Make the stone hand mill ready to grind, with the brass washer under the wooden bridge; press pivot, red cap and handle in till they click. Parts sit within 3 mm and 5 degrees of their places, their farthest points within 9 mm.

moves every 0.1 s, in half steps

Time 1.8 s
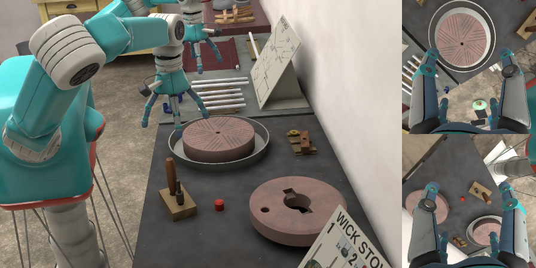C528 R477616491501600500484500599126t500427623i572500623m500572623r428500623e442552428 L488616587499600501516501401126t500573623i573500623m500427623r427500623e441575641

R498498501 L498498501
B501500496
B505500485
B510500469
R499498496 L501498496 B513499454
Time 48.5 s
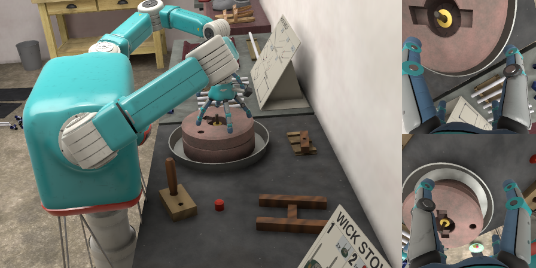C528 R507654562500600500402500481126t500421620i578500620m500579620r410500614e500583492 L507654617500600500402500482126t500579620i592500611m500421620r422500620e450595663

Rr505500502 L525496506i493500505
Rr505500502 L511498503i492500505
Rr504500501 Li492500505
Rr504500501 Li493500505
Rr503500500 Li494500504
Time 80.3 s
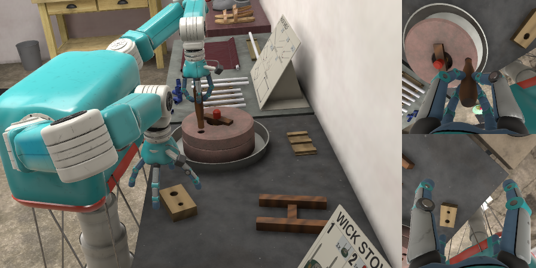C528 R468647469500600500401500516126t500421620i578500620m500579620r422500620e448580401 L487639572499600500512500401020t500515622i517500622m500482622r484500622e485583644

L502506506
hold
hold
hold
L498498501
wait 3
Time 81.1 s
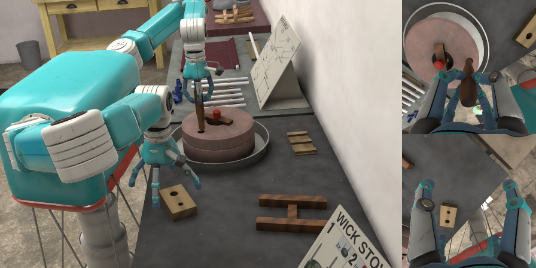C528 R468647469500600500401500516126t500421620i578500620m500579620r422500620e448580401 L488640572500600500512500401020t500515622i517500622m500482622r484500622e485583645

L497504497503500501500
L496510493505500503500m500538469
L496514493
L497514497
L498518501
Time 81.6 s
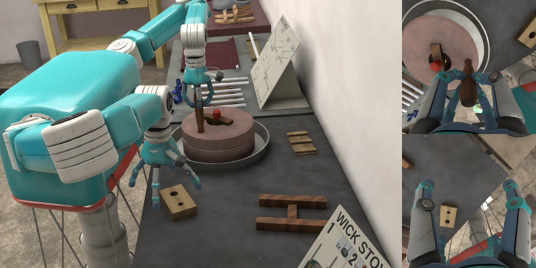C528 R468647469500600500401500516126t500421620i578500620m500579620r422500620e448580401 L487644571498600502512502401020t500515622i517500622m500482622r484500622e488585642

L499522503
L498524501
L498524501
L498518501
L498518501
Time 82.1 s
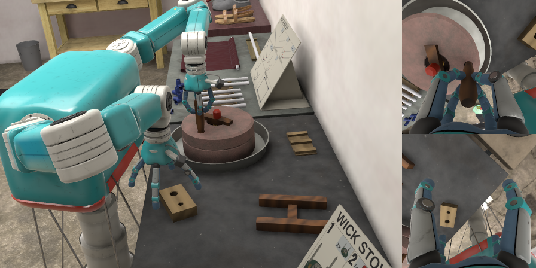C528 R468647469500600500401500516126t500421620i578500620m500579620r422500620e448580401 L487649571499600502512502401019t500515621i517500622m500482622r484500622e489587642

L498516501
L498516501
L499516503
L499520503
hold
Lm500537471
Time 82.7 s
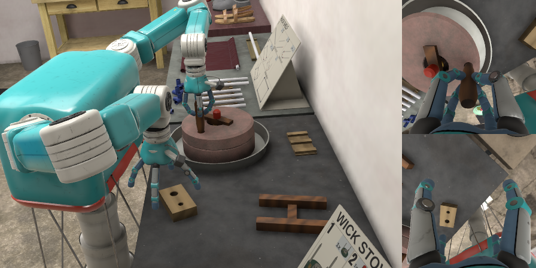C528 R468647469500600500401500516126t500421620i578500620m500579620r422500620e448580401 L487651571499600502512502401019t500515621i517500621m500483622r484500622e489588642

L499514503
L499508503
hold
L498508501
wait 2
Lt500486492i479500488m500522488r522500487
L498506501t500501500i499500500m500501500r501500500
L498504501t500501500i501500500m500499500r499500500
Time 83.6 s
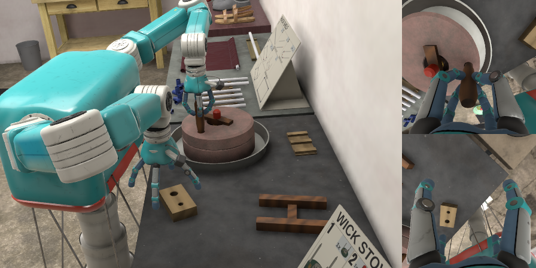C528 R468647469500600500401500516126t500421620i578500620m500579620r422500620e448580401 L487650571499600502512502401021t500516621i518500622m500482622r483500622e489588642

L500502500t500502500i502500500m500498500r498500500
L500500500t500503500i503500500m500497500r497500500
L498494501
L498480501
L498462501t500502500i502500500m500498500r497500500
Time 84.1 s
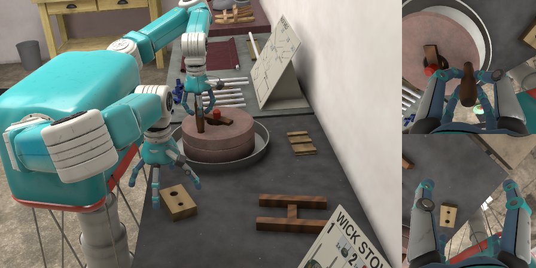C528 R468647469500600500401500516126t500421620i578500620m500579620r422500620e448580401 L487649571498600502512502401029t500520621i521500622m500478623r480500623e489588642

L498440501t500503501i502500500r497500500
L502422499t500503501i502500500m500498500r497500500
L509420489i502500501e492464490
L518432477t500502501r498500501e504468475
L530456463
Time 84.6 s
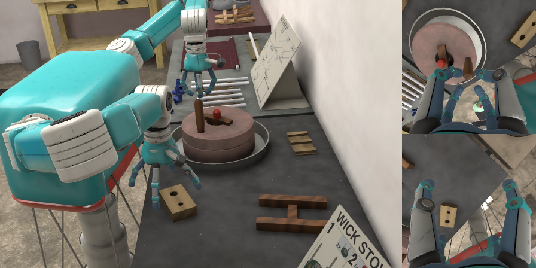C528 R468647469500600500401500516126t500421620i578500620m500579620r422500620e448580401 L489631569499600502512502401034t500523623i524500623m500476623r476500623e487580640

L538476456
L532488464m500499501
L518494477
L506496492
hold
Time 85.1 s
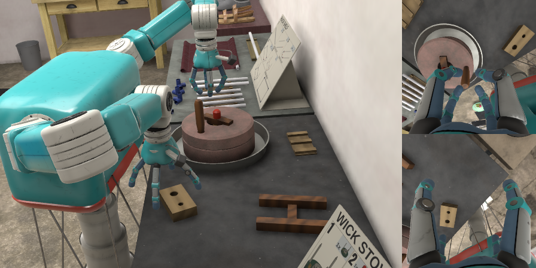C528 R468647469500600500401500516126t500421620i578500620m500579620r422500620e448580401 L496628561498600502512503401036t500524623i524500623m500475623r475500623e493579632

L500498500
hold
hold
hold
hold
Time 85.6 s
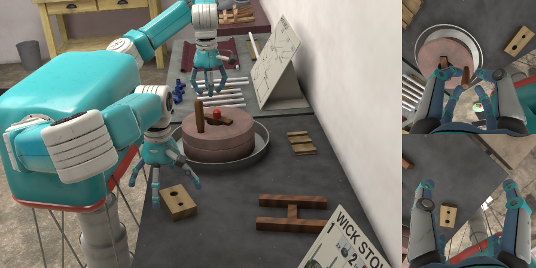C528 R468647469500600500401500516126t500421620i578500620m500579620r422500620e448580401 L496628561498600502512502401036t500524623i524500623m500475624r475500623e493579632

hold
hold
hold
hold
hold
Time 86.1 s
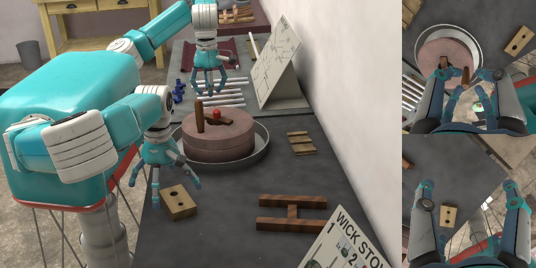C528 R468647469500600500401500516126t500421620i578500620m500579620r422500620e448580401 L496628561498600502512502401036t500524623i524500623m500475624r475500623e493579632

done
